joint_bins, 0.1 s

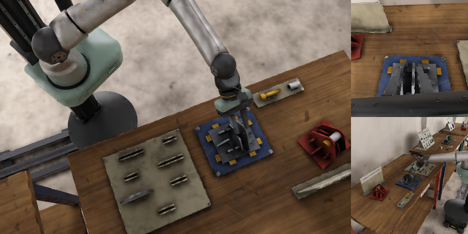R joints -73 70 -78 95 -117 -31 9, 676 204 131, 67 -27 -70, -37 -93 0, 28. Torso joints 530. Camera 693 -165 1045, -21 27 -94, 77 63 0

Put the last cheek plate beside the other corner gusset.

135 107 144 140 139 146 91 65 128
